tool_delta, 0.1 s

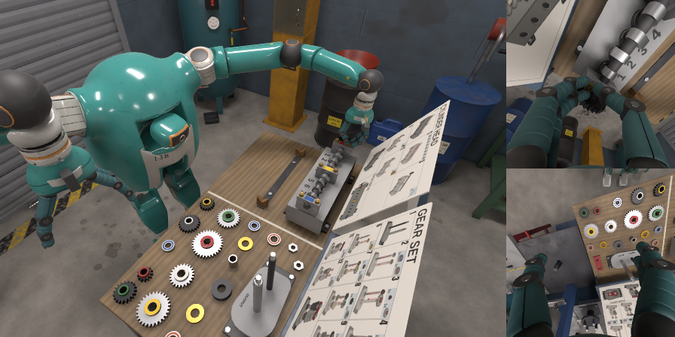R -291 423 315, 0 100 0, 69 -1 72, 126, tips 0 -75 146, 12 74 147, -12 74 147. L 360 651 815, -1 100 -1, -100 -1 6, 3, tips 0 11 146, 12 -9 146, -12 -8 146. Base. Camera 1629, 1 70 72, 100 -1 0

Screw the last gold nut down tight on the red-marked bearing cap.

R500500500 L501500498500500442505t500503500i500496500m500497500 B500500500
